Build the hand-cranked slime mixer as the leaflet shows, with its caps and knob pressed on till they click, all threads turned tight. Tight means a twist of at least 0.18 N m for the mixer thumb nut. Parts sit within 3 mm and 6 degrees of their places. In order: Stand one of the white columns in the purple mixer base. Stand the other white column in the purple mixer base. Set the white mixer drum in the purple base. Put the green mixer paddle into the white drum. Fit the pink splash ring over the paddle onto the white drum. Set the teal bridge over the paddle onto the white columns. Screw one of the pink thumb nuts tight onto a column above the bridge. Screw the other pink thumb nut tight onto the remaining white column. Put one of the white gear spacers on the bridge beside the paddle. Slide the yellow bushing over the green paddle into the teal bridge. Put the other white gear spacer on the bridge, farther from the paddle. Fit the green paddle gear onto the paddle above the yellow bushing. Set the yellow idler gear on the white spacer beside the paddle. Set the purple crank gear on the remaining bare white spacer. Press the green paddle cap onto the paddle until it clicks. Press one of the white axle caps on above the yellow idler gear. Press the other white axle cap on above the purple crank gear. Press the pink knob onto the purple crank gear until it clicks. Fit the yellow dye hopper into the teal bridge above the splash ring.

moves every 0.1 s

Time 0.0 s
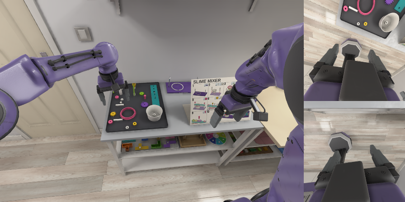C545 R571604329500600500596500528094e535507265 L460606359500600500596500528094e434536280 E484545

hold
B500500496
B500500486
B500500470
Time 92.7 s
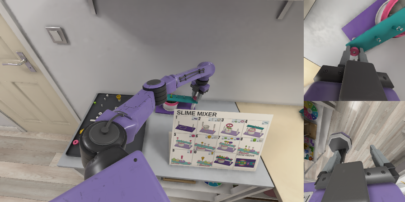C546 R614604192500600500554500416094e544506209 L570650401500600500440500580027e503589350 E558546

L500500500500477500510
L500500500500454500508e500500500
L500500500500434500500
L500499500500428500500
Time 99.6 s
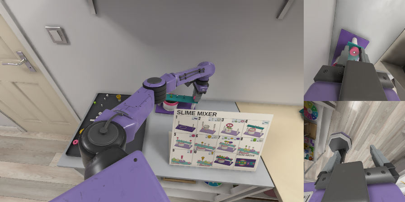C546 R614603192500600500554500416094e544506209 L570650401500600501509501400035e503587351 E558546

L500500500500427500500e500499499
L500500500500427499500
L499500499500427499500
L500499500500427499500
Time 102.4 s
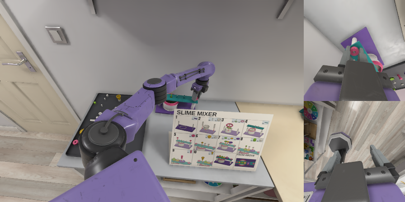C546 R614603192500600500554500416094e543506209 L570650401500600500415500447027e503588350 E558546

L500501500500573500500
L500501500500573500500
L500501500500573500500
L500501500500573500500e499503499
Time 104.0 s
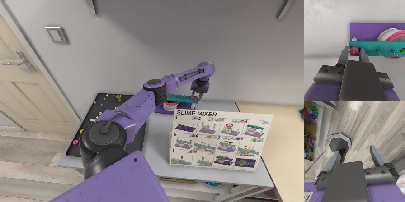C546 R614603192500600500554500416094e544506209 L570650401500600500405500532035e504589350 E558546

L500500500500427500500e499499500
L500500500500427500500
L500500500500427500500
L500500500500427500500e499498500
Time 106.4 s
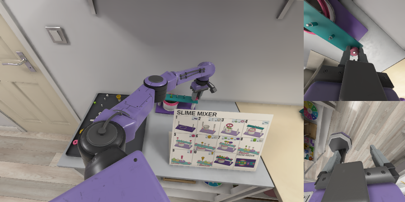C546 R614603192500600500554500416094e544506209 L570650401500600500594500534027e503585351 E558546

L500500500500573500500
L500500499500573500500
L500500499500573500500
L500500500500573500500e501503499
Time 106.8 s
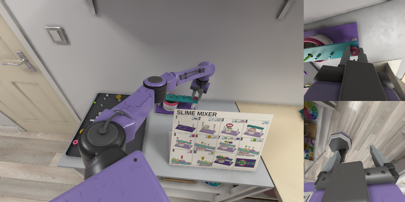C546 R614603192500600500554500416094e544506208 L570650401500600500583500444027e503586351 E558546

L500500500500573500500
L500500500500573500500
L500500500501573500500e499504500
L500500500501573500500
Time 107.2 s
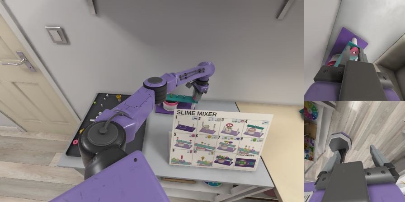C546 R614603192500600500554500416094e543506209 L570650401501600500514500401027e504587350 E558546

L499500500501573500500
L499500500501573500500e500503501
L499500500501573500500
L500500500501573500500
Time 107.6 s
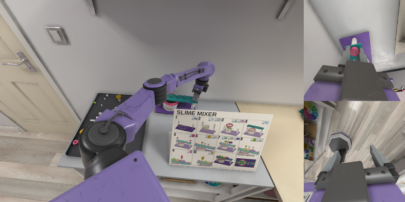C546 R614603192500600500554500416094e543506209 L570650401500600500445500417027e503588350 E558546

L500500500501573500500e500504499
L500500500501574500500
L500500500501574500500
L500500500501573500500
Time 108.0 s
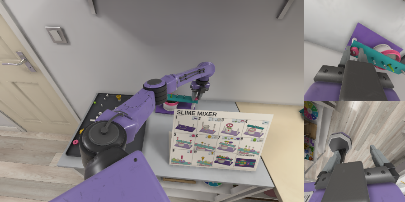C546 R614603192500600500554500416094e543506209 L570650401500600500400500496027e504588350 E558546

L500500500501573500500e499503500
L500500500500573500500
L500500500500569500500
L500500500500550500500
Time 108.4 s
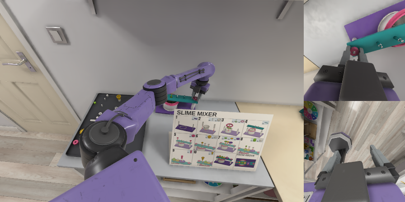C546 R614603192500600500554500416094e544506209 L570650401500600500429500570027e504589350 E558546

hold
L500500500500510500500
hold
hold
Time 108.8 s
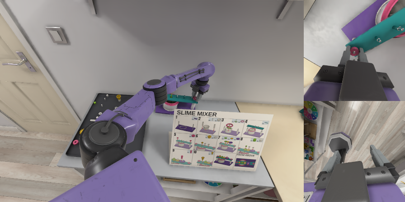C546 R614603192500600500554500416094e544506209 L570650401500600500440500580027e504589350 E558546

hold
L500500500500477500510
L500500500500455500509e500501500
L500500500500436500500
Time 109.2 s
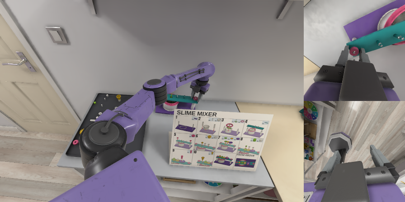C546 R614603192500600500554500416094e544506209 L570650401500600500426500567036e504589350 E558546

L500500500500431500500
L500500500500430500500e499499500
L500500500500430500500
L500500500500430500500
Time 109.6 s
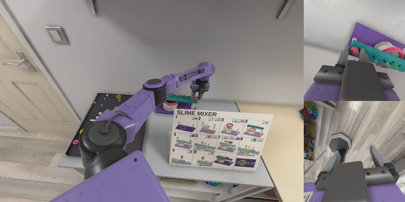C546 R614603192500600500554500416094e544506209 L570650401500600500401500484036e504588350 E558546

L500500500500429500500e499500499
L500499500500429500500
L500500500500429499500
L500500500500430499500
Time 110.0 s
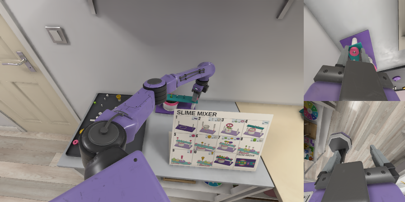C546 R614603192500600500554500416094e544506209 L570650401500600501443501418036e504588350 E558546

L499500500500430500500e499499500
L500499499499430500500
L500500499499430500500
L500500500499430499500
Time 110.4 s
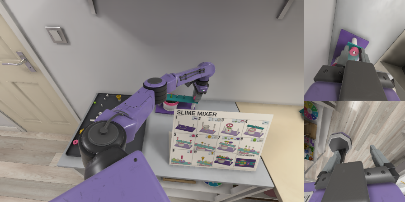C546 R614603192500600500554500416094e544506209 L570650401500600500520500402036e504587350 E558546

L499500500500430500500e500498501
L499499500500429500500
L500499500500429500500
L500499500500429499500e499499501
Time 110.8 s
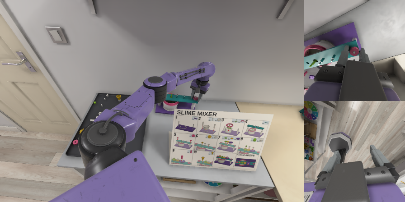C546 R614603192500600500554500416094e544506209 L570650401500600501585500447036e503586351 E558546

L500500500500437499481
L499501500500474500500
L500500500500517500500
L500500500500551500500e500503500
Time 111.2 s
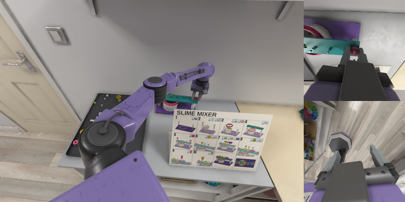C546 R614604192500600500554500416094e544506209 L570651401500600501595500468026e503586351 E558546

L500500500500564500500
L500500500500568501500
L500500500500568501500
L500500500501568501500e501504499
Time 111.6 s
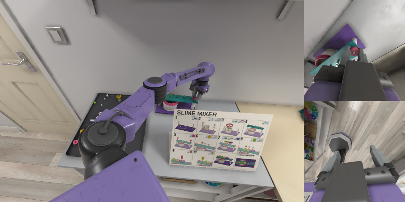C546 R614603192500600500554500416094e544506209 L570650401501600500555500416026e503587351 E558546

L500500500501568501500
L500500500501568500500
L500500500501568500500
L500500500501568500500e500503500
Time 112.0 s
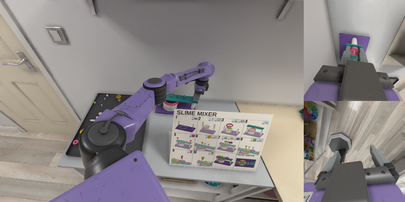C546 R614603192500600500554500416094e544506208 L570650401501600500471500404026e503587350 E558546

L500500500501568500500
L500500500501568500500
L500500500501568500500
L500500500501569500500e500503500
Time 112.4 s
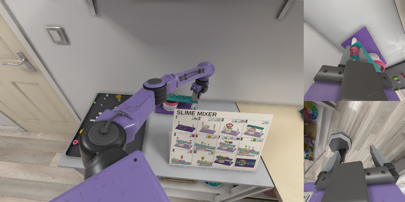C546 R614603192500600500554500416094e544506209 L570650401500600500412500452026e504588350 E558546

L500500500501566500500
L500500500501548500500
L500500500500527500500
hold
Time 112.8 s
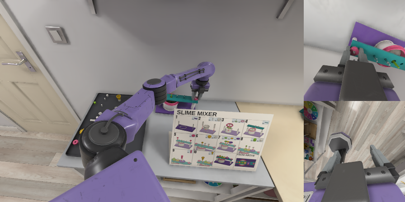C546 R614603192500600500554500416094e543506209 L570650401500600500400500500027e503588350 E558546

hold
hold
hold
L500500499500516500500
L500500499500528500500
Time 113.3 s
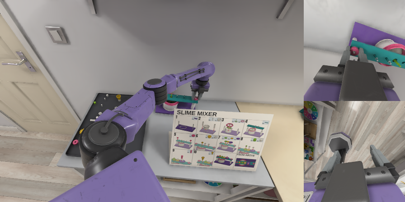C546 R614603192500600500554500416094e543506209 L570650401500600500400500503027e504588350 E558546

L500500499500529500500
hold
hold
hold
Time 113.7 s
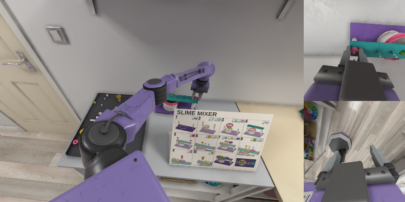C546 R614603192500600500554500416094e543506209 L570650401500600500404500527026e504588350 E558546

hold
L500500500501516500500e500504500
L500500500501528500500
L500500500500529500500
hold
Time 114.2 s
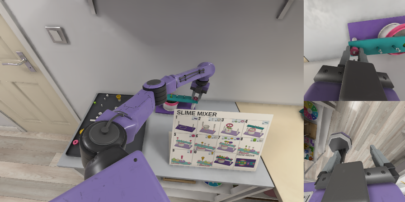C546 R614603192500600500554500416094e544506209 L570650401500600501412500547027e503589350 E558546

hold
hold
hold
L500500500500516500500
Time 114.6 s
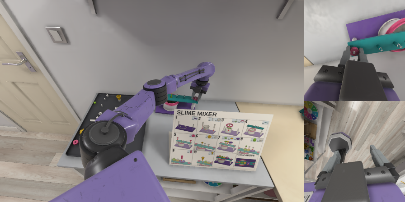C546 R614603192500600500554500416094e544506209 L570650401500600500415500552027e504589350 E558546

L500500500500529500500
L500500500500529500500
hold
hold
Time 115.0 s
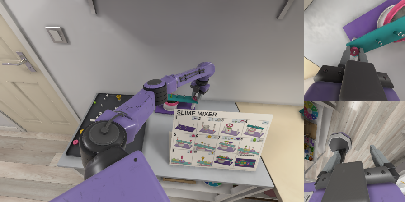C546 R614603192500600500554500416094e544506209 L570650401500600500431500573027e504589350 E558546

hold
hold
L500500500501516500500
L500500500501528500500
L500500500500529500500
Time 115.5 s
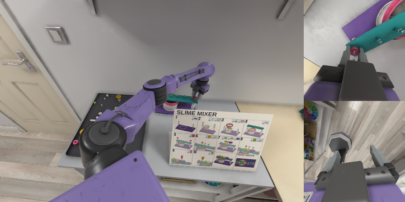C546 R614603192500600500554500416094e544506209 L570650401500600501441500580027e504589350 E558546

hold
hold
hold
hold
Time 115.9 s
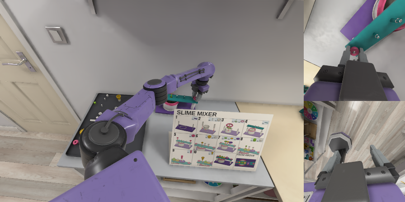C546 R614603192500600500554500416094e544506209 L570650401500600500453500588027e504589350 E558546

L500500500500507500500e499503499
L500500500500512500500
L500500500500517500500
L500500500500518500500
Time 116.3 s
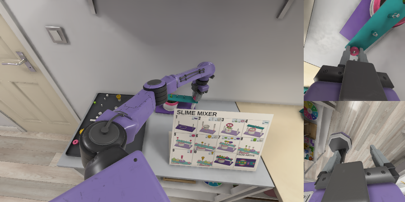C546 R614603192500600500554500416094e543506209 L570650401500600500465500594027e504589350 E558546

L500500500500518500500
L500500500500517500500
L500499499500517500500e499504499
L501499499501514500500e502514495
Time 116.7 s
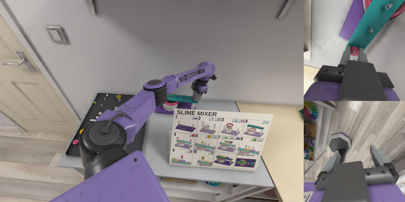C546 R614603192500600500554500416094e543506209 L570650401500600500483500598027e504589350 E558546

L499500499500511500500e502519493
L499500499500506500512
L498500499500504500500
hold
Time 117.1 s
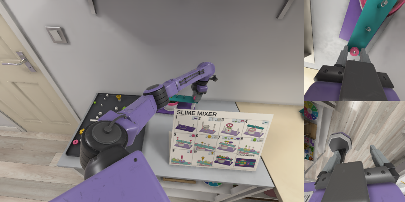C546 R614603192500600500554500416094e543506209 L570650401500600501490499599039e505594348 E558546

L499500499
hold
hold
hold
L500499500500497500500
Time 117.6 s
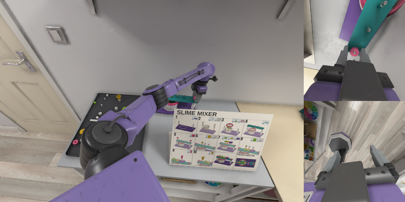C546 R614603192500600500554500416094e543506209 L570650401500600501490499600039e504594348 E558546

L500499500500477500500
L500499500500455499500e496490506
L500500500500436499500
L499500500500433499500
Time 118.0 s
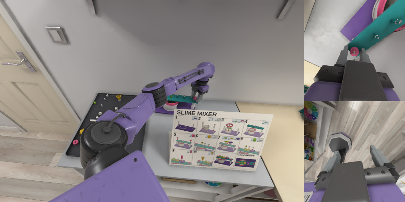C546 R614603192500600500554500416094e543506209 L570650401500600501453499588039e503592349 E558546

L499500500499450500500
hold
L501500499500491500500
L501500499500498500461
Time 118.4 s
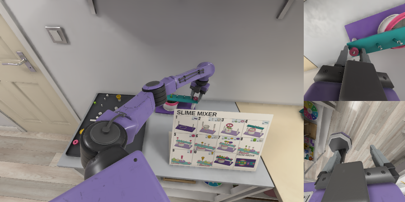C546 R614603192500600500554500416094e543506209 L570650401500600500420500560039e503591350 E558546

hold
hold
hold
L500500500500503500500
L500500500500514500500
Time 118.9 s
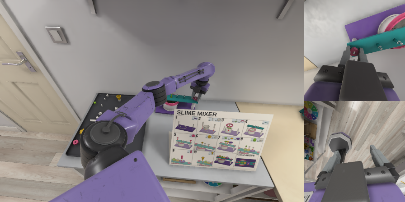C546 R614603192500600500554500416094e544506209 L570650401500600500420500560027e503591350 E558546

L500500500500525500500
L500500500500525500500
hold
hold
